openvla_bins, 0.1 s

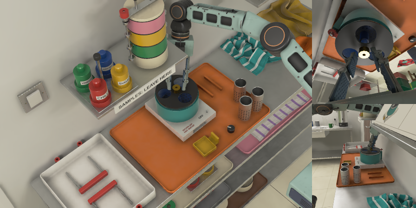R 76 -75 1723, -4 88 48, 100 4 3, 40. Base. Camera 1474, -7 -62 -78

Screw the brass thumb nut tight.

128 128 128 130 133 134 50 128 128 128
